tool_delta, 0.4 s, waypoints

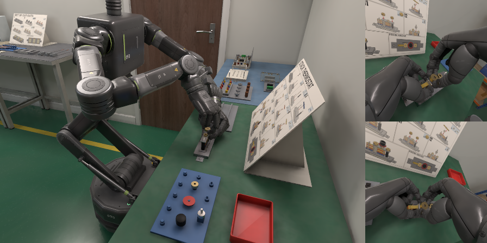R 95 424 696, 0 100 1, 69 0 -73, 13, tips 14 31 124, 24 58 125, 7 60 126, -9 40 60, -21 40 55. L 98 457 698, -55 47 -69, -78 0 62, 6, tips 15 -32 124, 16 -61 125, 7 -44 65, -10 -42 57, -21 -41 52. Base. Camera 491, 1 50 87, 100 -1 0

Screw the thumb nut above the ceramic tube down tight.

R499500500500499504508t500496500i500505500m500504500r500500502l500500502 L500500500500500500494t499492499i500504499m500500500r500500500l500500500 B500500500
